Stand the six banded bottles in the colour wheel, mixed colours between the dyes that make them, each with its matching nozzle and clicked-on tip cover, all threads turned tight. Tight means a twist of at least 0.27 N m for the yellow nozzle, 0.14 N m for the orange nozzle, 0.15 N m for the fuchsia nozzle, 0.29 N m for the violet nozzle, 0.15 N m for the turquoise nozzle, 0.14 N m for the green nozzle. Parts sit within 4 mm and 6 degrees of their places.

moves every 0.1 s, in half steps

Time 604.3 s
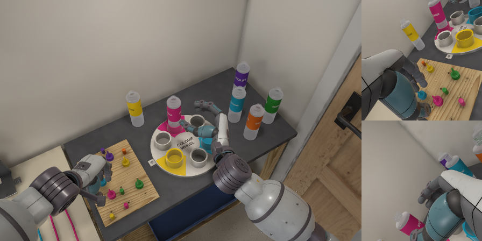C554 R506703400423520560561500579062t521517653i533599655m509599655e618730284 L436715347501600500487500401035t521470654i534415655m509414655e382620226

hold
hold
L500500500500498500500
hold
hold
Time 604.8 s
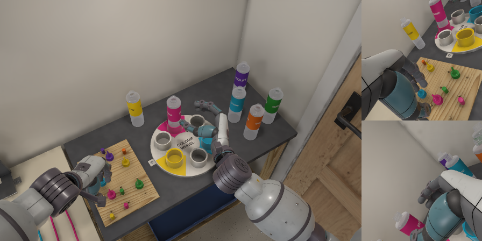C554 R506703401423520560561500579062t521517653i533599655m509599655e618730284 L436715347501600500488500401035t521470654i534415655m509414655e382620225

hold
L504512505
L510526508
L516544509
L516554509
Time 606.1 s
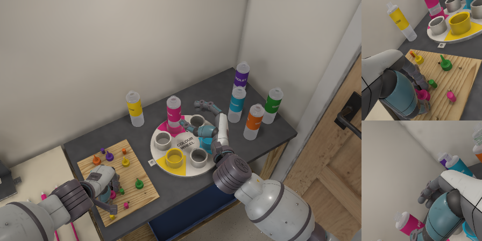C554 R506703400423520560561500579062t521517653i533599655m509599655e618730284 L439733349501600500488500401021t521463654i534422655m509423654e382623236

Lt503473490i498514495m499511495
L499500502t502481494i499511496m500508497
Lt502483495i499512496
R495502504 L500494500t502485496
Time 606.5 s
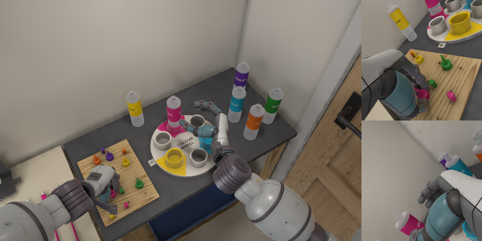C554 R506703401423520560561500579062t521517653i533599655m509599655e618730284 L439733349501600500488500401016t521460652i534423655m509424654e382623237

R487504511 L500484500i498511497m499506498
R473508520 L501462503500496500500t502486496i498510497
R461510529 L501438503500486500500t502486496i498509497m500505498
R457512533e459494525 L507418508500472500500t502487496m500504498
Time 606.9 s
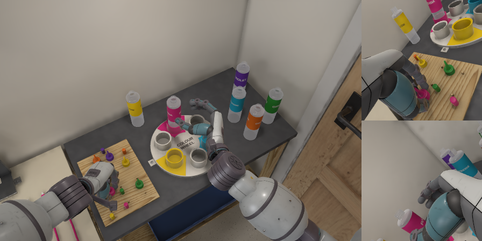C554 R501705404423520560561500579062t521517653i533599655m509599655e612730286 L439726349501600500492500400017t521461653i534423655m508424654e382622234

R458512531e461492526 L518404517497460501500t502488497i498508498
R465510526t500504500i500496500m500496500 L533400532497454501500t502489497
R472508521t500507500i500493500m500493500 L546408546499452502500
R481506514t500510500i500490500m500490500 L557420559499454502500
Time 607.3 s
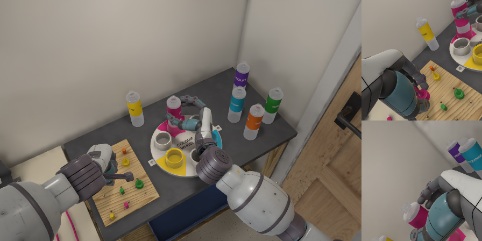C554 R494707410423520560561500579055t521520653i533596655m509595655e605728290 L444707355501600500522500403017t521461653i534423655m509424653e382620239

Rt500511500i500493500m500490500 L568430572499456502500m500503499e516482637
Rt501509499i500495499m500496499 L576440578499456502500
Rt502522495i499489498m500491497 L580448583499454502500
R502500501t503536488i498482495m499484493 L581458585499452502500
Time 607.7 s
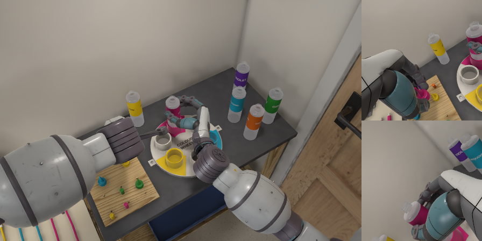C554 R493707411423520560561500579042t522527653i533590655m509589654e604728291 L458694369501600500551499414017t521461653i534423655m509424654e387617268

Rt503538487i498480495m499482493 L582466588499448502500t502490498e574488673
Rt503538487i498477494m499479493 L581474593499446502500e590490673
Rt503536488i498478494 L579478598499444502500e602492663
Rt503534489i498480495m500482494 L577482601499444502500m500502499e610502649
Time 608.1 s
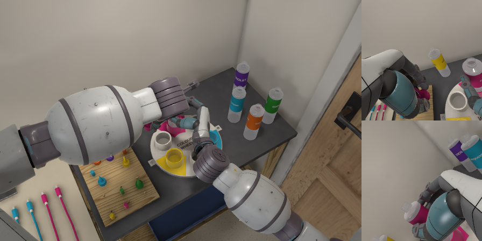C554 R493707411423520560561500579038t522529653i533588654m509588654e604729291 L474688387502600500579499439018t521461653i534423655m509424654e403615301

Rt503530491i499483496m500485495 L572482601499444502500t501491498i499507498e616504634
Rt502526493i499486497m500487496 L568492592499448502500t501492498i499506498e615496618
Rt502522494i499488497m499489497 L558502577499454502500m500501500e610476599
R500500500t501520495i499489498m499490497 L545502559501464503500e590464572
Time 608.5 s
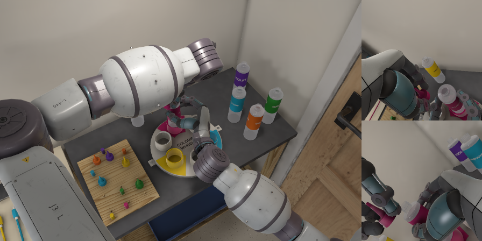C554 R493707411423520560561500579039t522529653i534588654m509588654e604728291 L488686405501600500596499471018t521462653i534423655m509424654e426614325

Rt501518496i499490498m499491498 L529500539501476503500e564468546
L514502519502486501500e535482524
Rt501520495m500490497 L505502507
Rt501521495i499489498
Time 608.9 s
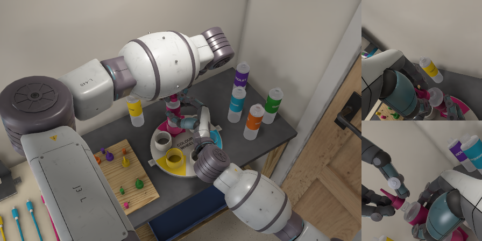C554 R493707411423520560561500579040t522528653i534588655m509588654e604728291 L492686411500600501599500484018t521462653i534423655m509423654e435609331

Rt501522495i499488498
Rt501523494i499488497m499489496
hold
L496500507
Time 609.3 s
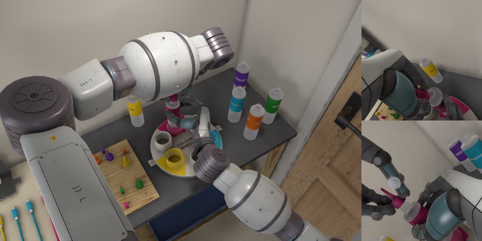C554 R493707411423520560561500579040t522528653i534588654m509588654e604728291 L492686411500600501599500483018t521462653i534423655m509423654e435609331

L492500514
Rt502525494m500489497 L491506516
L493510512
L497516505
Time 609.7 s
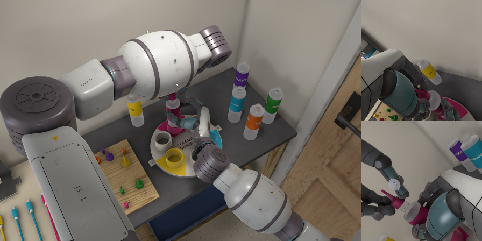C554 R493707411423520560561500579040t522528653i534588654m509588654e604728291 L490687414501600501599500483018t521462653i534423655m509423654e435610332

L499518502
L500520500
L500516500
L500510500
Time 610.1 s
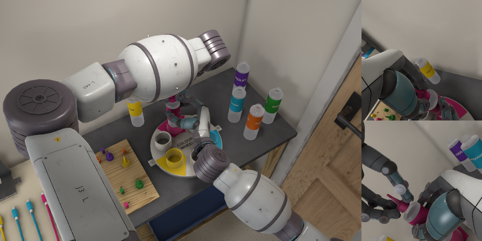C554 R493707411423520560561500579040t522528653i534588654m509588654e604728291 L490691414500600501599500483018t521462653i534423655m509424654e435612332

hold
hold
L500504500500520500500
L500504500500542500500e470484479
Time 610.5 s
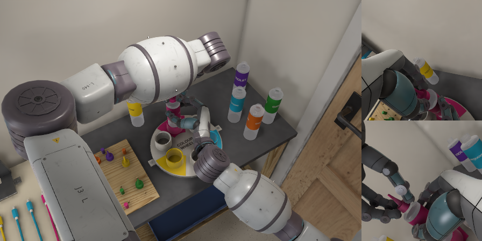C554 R493707411423520560561500579039t522528653i534588654m509588654e604728291 L491691414500600501597500475018t521462653i534423655m509424654e435612331

L496502498500568500500
L496502498500584500500e437478452
L496504498501592498500t502491498i498507498m500502499
L498502499501594498500e428488435
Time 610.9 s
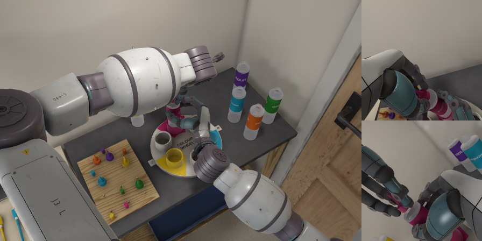C554 R493707411423520560561500579039t522528653i534588654m509588654e604728291 L490691414500600500568500427018t522462653i534423655m509424654e424608323

L498502499501596498500
Rt502523494 L498502499502596496500t501490497e437496436
L498504499500594496500i499508498
L498502499500590496500e458496452
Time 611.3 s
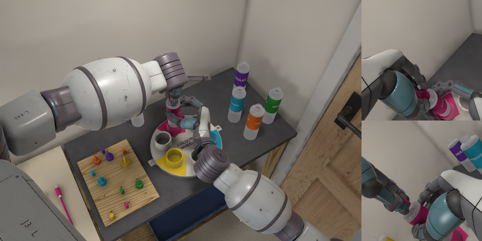C554 R493707411423520560561500579040t522528653i534588654m509588654e604729291 L490691414499600499517500401018t522461653i533423655m509424653e412607311

L499502502502582496500t501488497i499509497m500503499e472484464
L499502502502572496500
Rt502524494i498488497 L500502500499566497500e492490489
L500502500499562497500t501487496
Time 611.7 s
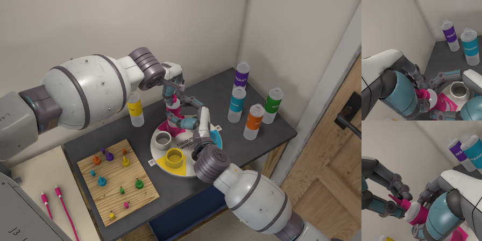C554 R493707411423520560561500579039t522528653i534588654m509588654e604728291 L490691414499600499460499408017t522461653i534423654m509424653e408604306

L501500503501558498500
L499502502501556498500e499522502
Rt502525493i499487497m499488496 L499500502501558498500t502486496i499510497m500504499e504528509
L500500500499562497500
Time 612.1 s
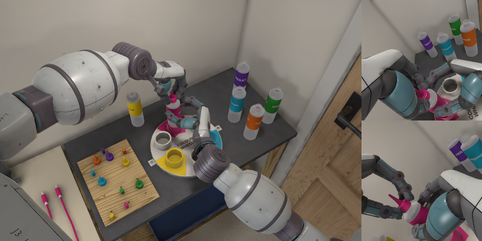C554 R493707411423520560561500579039t522528653i533588654m509588654e604728291 L490692414500600500427500431017t522461653i534423654m509424654e408608306

L502500501498564499500i498510497
Rt502526493 L499500502500570500500e525550530
L501502503500576500500t501487497m500503499
L502502501500584500500e551536553
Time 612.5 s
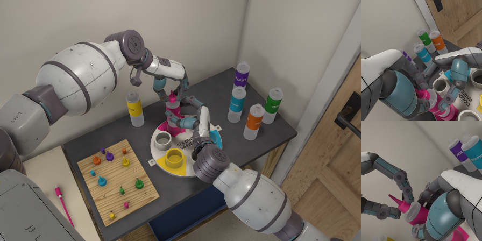C554 R493707411423520560561500579039t522528653i534588654m509588654e604728291 L490691415500600500403500475017t522461653i533423654m509425654e412618311

L502504501500590500500
L501502503499594502500t501490497i499508498m500501499e577518572
L502504501499594502500i499507498
L502502501499594502500t501492498m500501500e592502573
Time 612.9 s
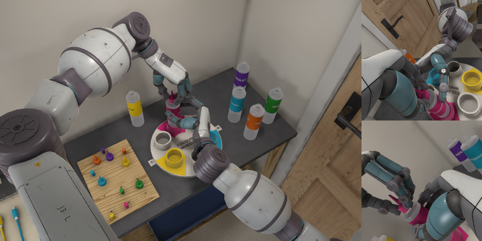C554 R493707411423520560561500579039t521528653i534588654m509588654e604728291 L490692415501600501408501538018t521462653i534423655m509424653e426623324

L502502501500594504500t501490498i499508498m500502500
L502502501500594504500t502486496i498510497m500504499
L502504501500594504500e591490555
L500502500500586504500
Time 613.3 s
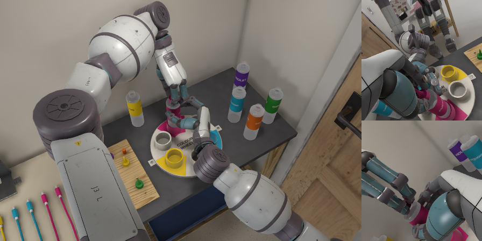C554 R493707411423520560561500579039t521528653i534588654m509588654e604728290 L491692415502600500450500586017t522461653i533423655m509425654e443623336

L500502500500570504500t501488497i499509498m500503499
L498504499500546504500t500494499i500504499m500501500
L497502501500522504500t500499500i500500499m500499500
Lt500501500i500499500
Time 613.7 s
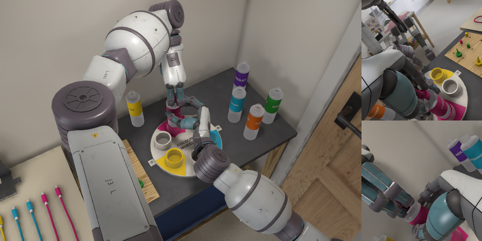C554 R493707411423520560561500579039t521528653i534588654m509588654e604728290 L491692414501600500475500597019t522463653i534422654m509424654e451622340

Lm500499500
Lt500501500i499499500m500499500
Lm500498500
Lt500504500i499494500m500494500
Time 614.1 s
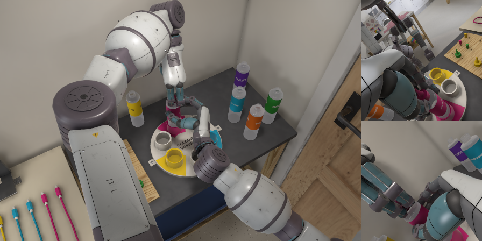C554 R493707411423520560561500579039t521528653i534588654m509588654e604728291 L491692415500600500475500597022t521464653i533421655m509423654e451622340

Lt500507500i500492500m500490501
Lm500493501
Lt500502500i501498500
hold
hold
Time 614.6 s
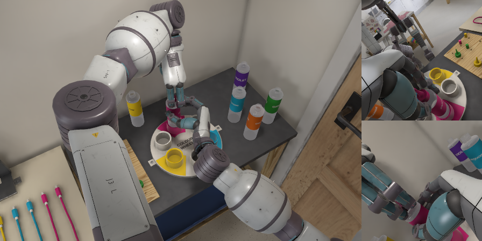C554 R493707411423520560561500579039t521528653i534588654m509588654e604728291 L491692415500600500475500597034t521469653i534415655m509415655e451622340

hold
hold
L500500500500480500500e487496495
L498500499500456500500
L496500498500430500500
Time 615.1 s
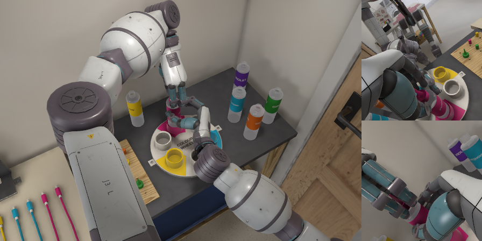C554 R493707411423520560561500579039t522528653i534588654m509588654e604728291 L491692414499600500457500590034t521469653i534415655m509415655e448622339

L498500499500416500500e431508460
L499500497500406500500
L499498497500404500500e407500440
L500498496501404498500
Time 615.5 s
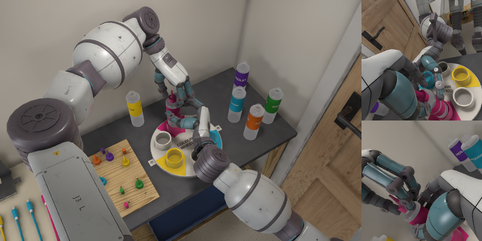C554 R493707411423520560561500579039t522528653i534588654m509588654e604728291 L490692414498600499411498546034t521469653i534415655m509415655e433623330

L501496498502404496500e407494428
L501496498502402496500
L501498498502404496500e421476427
L502500496501408498500
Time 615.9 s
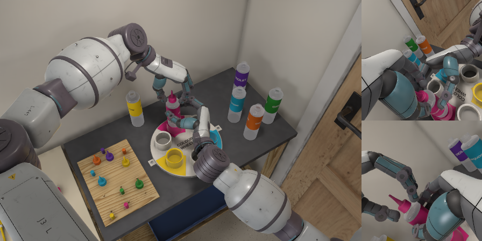C554 R493707411423520560561500579039t522528653i534588654m509588654e604728291 L490692414498600499401498490034t521469653i534415655m509415655e417620316

L503498499501414498500
L504498500502424496500e462454456
L503500499504434497500
L502498501503440499500
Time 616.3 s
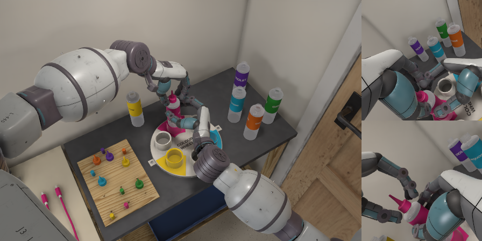C554 R493707411423520560561500579039t522528653i534588654m509588654e604728291 L491692414500600499423499436034t521469653i534415655m509415655e409611308

L502500501501442498500
L504498500501444498500
L503500499500446500500
L503500499501446503500
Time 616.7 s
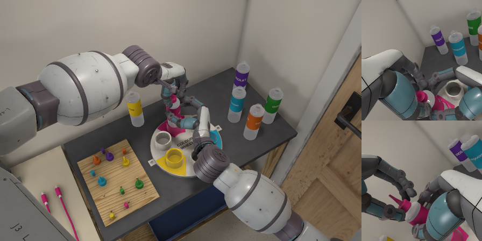C554 R493707411423520560561500579039t521528653i534588654m509588654e604728291 L491692414501600499454499411034t521469653i534415655m509415655e409602307

L500500500501442503500
L502500501501436503500
L501498503500432500500
L501500503500422500500
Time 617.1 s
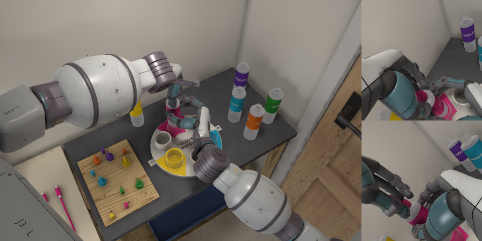C554 R493707411423520560561500579039t522528653i534588654m509588654e604728291 L491692414502600499497499400034t521469653i534415655m509415655e411601309

L501502503499412502500e539504544
L501502503500406504500
L503498504500406504500e564496562
L501500503498404504500
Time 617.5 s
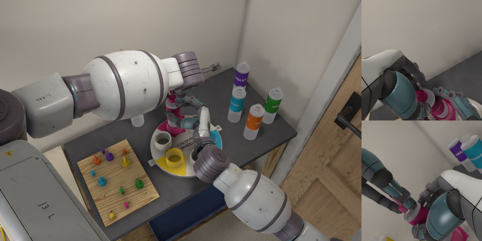C554 R493707411423520560561500579039t521528653i534588654m509588654e604728291 L491692415502600501558499419034t521469653i534415655m509415655e420602318

L499500502498404504500e579508568
L500504500495404504500
L500500500497408505500t500497500i500502500m501502500e576516558
L500500500496422503500t500494500i500506500m501505500
